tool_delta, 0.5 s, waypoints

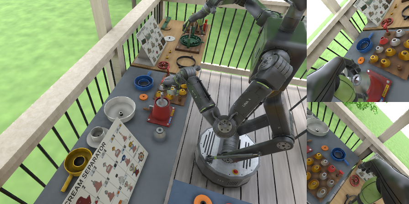R 253 573 1178, 1 100 -1, -99 1 14, 96, tips 15 -12 123, 21 106 124, 4 106 125, -13 107 122, -28 104 102. L 100 748 810, 0 100 2, 65 1 -76, 55, tips 15 -11 124, 24 -81 125, 6 -81 125, -10 -40 65, -21 -39 58. Base. Camera 964, -1 72 69, 100 1 0

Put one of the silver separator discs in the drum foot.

R500500500 L496501496499500499497t500499500i500501500m500501500r500500501l500500501
